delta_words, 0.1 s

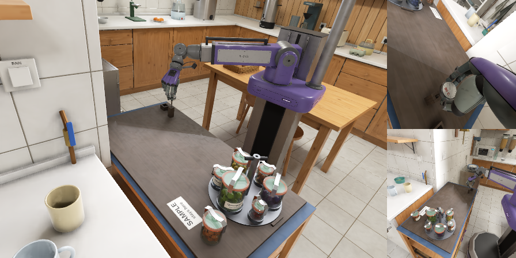R -49 541 1132, 0 100 0, -32 0 -95, 33, tips 15 21 122, 24 68 123, 6 69 122, -8 28 68, -17 30 59. Base. Camera 674, 6 54 84, 99 -11 0

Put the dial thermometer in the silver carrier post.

R right 10 up 33 near 35 tipaway 0 close 15t502515497i499491498m500494498r500500497l500501500 B500500500
